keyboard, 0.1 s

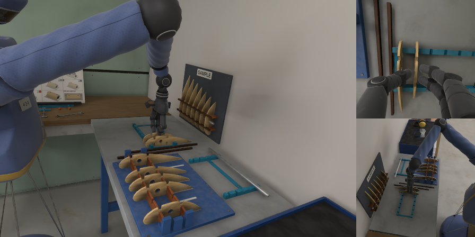R -56 426 1040, -3 100 4, -45 -5 89, 16, tips 0 -20 176, 15 18 178, -15 18 178. Base. Camera 497, 4 32 95, 99 -11 0

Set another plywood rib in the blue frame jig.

> a1 f4
